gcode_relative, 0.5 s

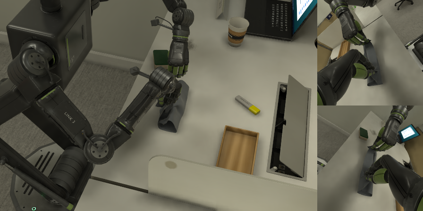R 399 41 846, -7 1 -100, 11 99 0, 0, tips 13 38 126, 22 49 125, 4 50 127, -12 47 122, -28 49 110. L 392 190 844, -6 -1 -100, -21 98 0, 0, tips 13 -37 126, 21 -49 125, 4 -48 126, -12 -47 122, -28 -49 110. Base. Camera 665 -1166 2020, -16 70 -70, 96 27 5

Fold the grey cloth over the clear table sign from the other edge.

T1 G91 G1 X61.5 Y2.8 Z-16.6 A-0.1 B6.5 C0.2 S0.0
T2 G91 G1 X60.0 Y3.3 Z-15.6 A-0.6 B6.8 C-0.1 S0.0
